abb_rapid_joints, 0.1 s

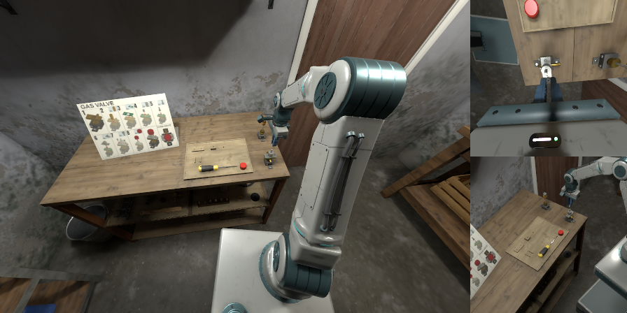R joints 8 26 11 103 -6 51 -95, 556 3 149, 1 0 -100, 98 19 0, 8. Torso joints 524. Camera 0 155 691, 64 5 -77, 7 -100 0
MoveAbsJ [8.0,26.0,10.8,103.0,-6.2,51.3,-95.4], vmax, fine, tool0;
g_MoveTo 7.7;
Set_torso [524.2];

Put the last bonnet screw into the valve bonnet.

MoveAbsJ [9.7,28.4,10.1,105.2,-7.0,46.7,-97.1], vmax, fine, tool0;
g_MoveTo 0.0;
